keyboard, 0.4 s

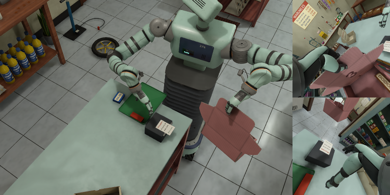R 6 1177 810, 0 100 0, 66 0 -75, 81, tips 12 -17 100, 18 96 101, 3 96 102. L 373 983 659, -8 100 -6, 75 9 66, 0, tips 14 -33 104, 19 -43 105, 3 -43 104. Base. Camera 2180, 1 80 59, 100 -2 0

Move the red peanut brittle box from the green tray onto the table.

R> a1 L> a2
